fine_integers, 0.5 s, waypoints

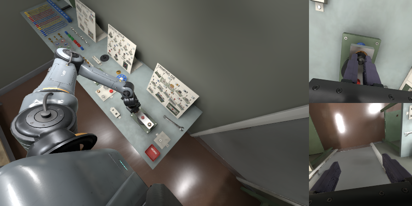R 355 -504 611, 0 0 -100, 0 100 0, 94. L 269 324 122, 0 0 -100, 100 -1 0, 16. Base. Head 45 69. Camera 200 39 930, 26 26 -93, 71 -71 0
35509,-50383,61090,10,31415,-2,9400,26921,32438,12227,22321,22082,23,1643,0,0,0,7839,12004

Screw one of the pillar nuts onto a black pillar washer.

35516,-50382,61089,15,31412,4,9400,26923,32440,12227,30676,6696,-1,1340,-10,-6,2,7814,12001
